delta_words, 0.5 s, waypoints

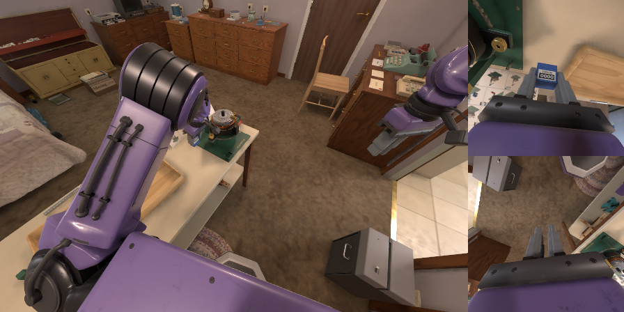R 397 327 279, 0 100 0, -99 0 -16, 14. L -183 521 505, -27 95 15, -51 -1 -86, 39. Base. Head 18 52. Camera 1476, 0 79 61, 100 0 0

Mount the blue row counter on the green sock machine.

R right 0 tipaway 0 open 1 L right 139 down 35 away 36 tipaway 1 cw 2 tipleft 1 close 10 B500500499
